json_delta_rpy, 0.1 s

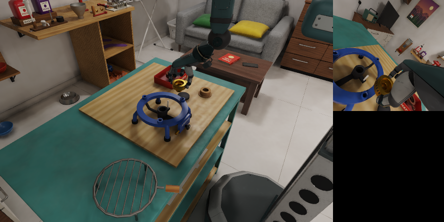R 478 213 147, 4 4 -100, 92 39 5, 33, tips 15 13 124, 15 78 125, 6 45 63. Camera 9 757 605, 54 -54 -65, -70 -71 2

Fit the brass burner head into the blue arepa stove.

{"arm": {"position": {"x": -1.1, "y": 21.3, "z": -1.2}, "rotation": {"roll": -0.1, "pitch": 0.0, "yaw": 2.6}, "grip": 0.19}}
